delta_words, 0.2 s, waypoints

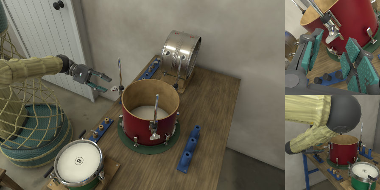R -169 612 687, 91 31 -28, -41 78 -47, 44. Base. Camera 1556, 1 70 71, 100 -2 0

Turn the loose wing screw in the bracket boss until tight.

R left 2 up 5 near 1 tipnear 16 ccw 9 tipleft 19 B500500500
